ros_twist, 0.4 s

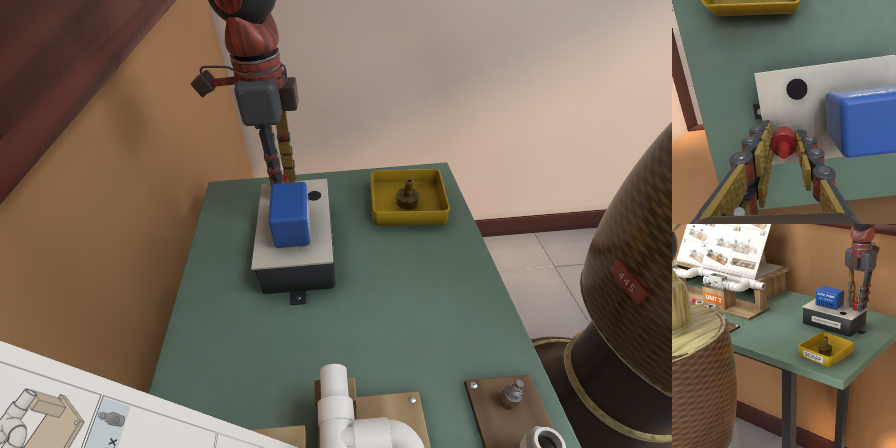R 679 -236 93, -1 0 -100, 13 99 0, 25. Camera 623 277 474, -4 -71 -70, -99 11 -5

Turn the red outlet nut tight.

twist: {linear: {x: 0.001, y: 0.001, z: -0.001}, angular: {x: 0.00, y: 0.00, z: 0.00}}
gripper: {position: 0.037}
